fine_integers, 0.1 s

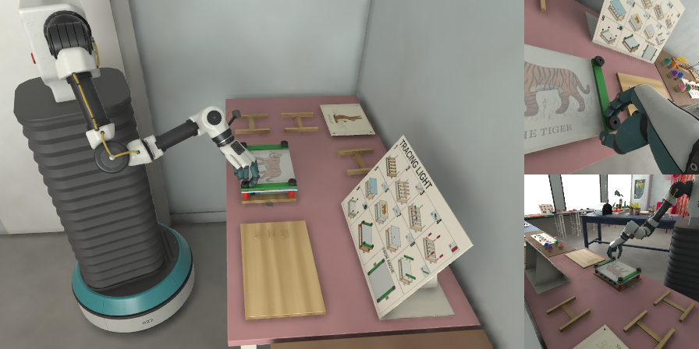R 413 -463 82, 0 -1 -100, 55 -83 1, 29, tips 16 27 124, 24 67 126, 7 75 127, -10 40 66, -22 39 60. Base. Camera 50 -1410 906, 32 71 -62, 91 -40 1
41251,-46290,8236,29983,9042,-46,2903,1595,2696,12444,2359,6741,12575,732,7455,12680,-963,4031,6564,-2159,3902,5957,0,0,0

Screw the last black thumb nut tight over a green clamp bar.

38720,-48769,7927,29868,9723,-110,2572,1495,2596,12444,2356,6736,12577,632,6655,12480,-965,4032,6566,-2146,3902,5969,0,0,0
